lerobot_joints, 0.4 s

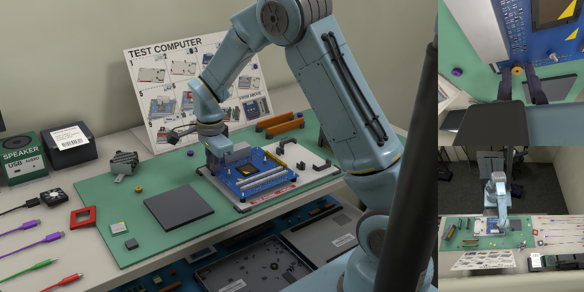R joints -20 29 -11 110 -4 48 84, 524 92 51, 0 0 -100, -100 6 0, 22. Torso joints 463. Base. Camera -257 564 625, 73 -46 -50, -55 -84 -2
{"j1.pos": -19.6, "j2.pos": 29.5, "j3.pos": -11.2, "j4.pos": 109.7, "j5.pos": -4.1, "j6.pos": 48.2, "j7.pos": 84.2, "grip.pos": 31, "t1.pos": 463.4, "forward.pos": 0.0, "left.pos": 0.0, "turn_left.pos": 0.0}

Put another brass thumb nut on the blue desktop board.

{"j1.pos": -19.7, "j2.pos": 27.4, "j3.pos": -11.5, "j4.pos": 108.2, "j5.pos": -6.1, "j6.pos": 52.4, "j7.pos": 82.8, "grip.pos": 31, "t1.pos": 463.5, "forward.pos": 0.0, "left.pos": 0.0, "turn_left.pos": 0.0}
